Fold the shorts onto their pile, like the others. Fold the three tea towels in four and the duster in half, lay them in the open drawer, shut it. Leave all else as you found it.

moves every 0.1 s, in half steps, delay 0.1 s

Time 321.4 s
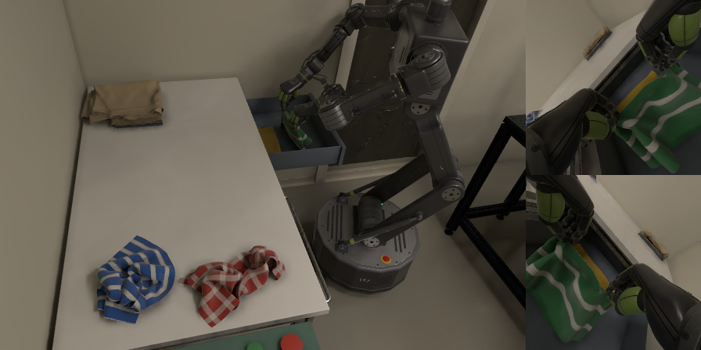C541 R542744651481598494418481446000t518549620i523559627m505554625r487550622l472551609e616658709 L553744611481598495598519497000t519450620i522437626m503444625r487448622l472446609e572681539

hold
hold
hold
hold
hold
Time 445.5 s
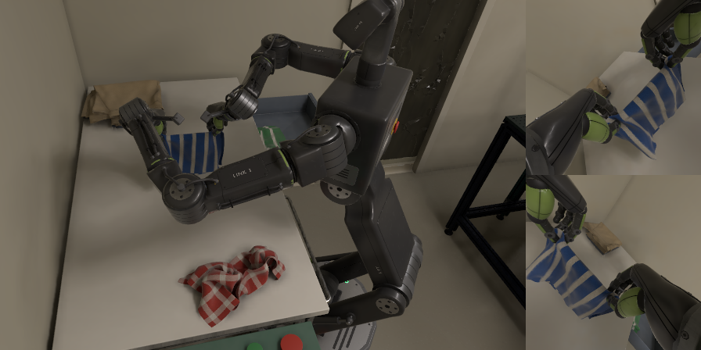C541 R473686513491599514446483583000t517544621i522560625m504559625r487555622l472556609e519635556 L434686502500599517497517401000t517457622i522442625m504442624r487445622l473444609e470654407

hold
B499498501
B498492503
B496485505
R507498505 B494477507
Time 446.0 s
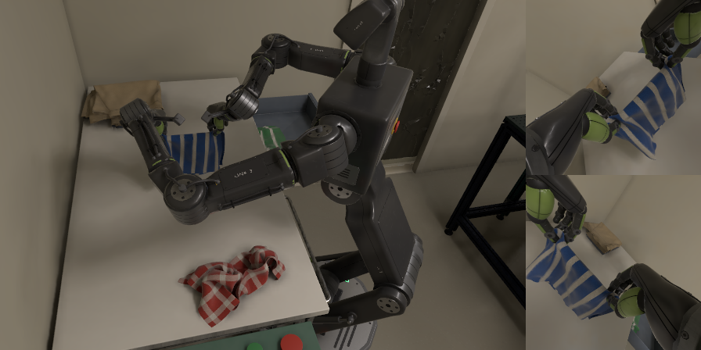C541 R474686513491599515446483582000t517544621i522560625m504559625r487555622l472556609e520635556 L435686502501599517497517402000t517457622i522442625m504442624r487445622l473444609e471654408

B491470510
B490463513
B488457515
B487451517
B486447518
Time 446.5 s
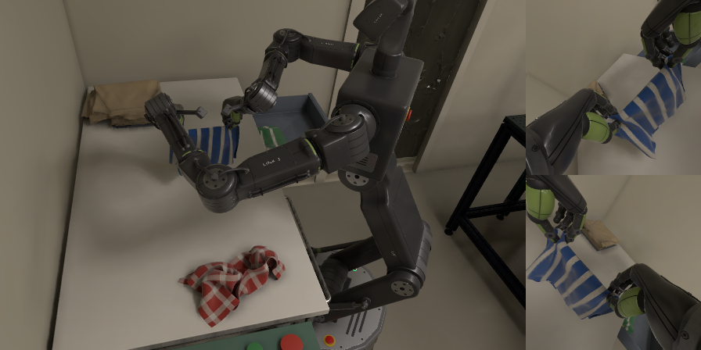C541 R487686524490599514442483580000t517544621i522560625m504559625r487555622l472556609e529635568 L448686511500599517502517401000t517457622i522442625m504442624r487445622l473444609e486654417

B485442519
B483439521
B482435522
B482434523
B482432523
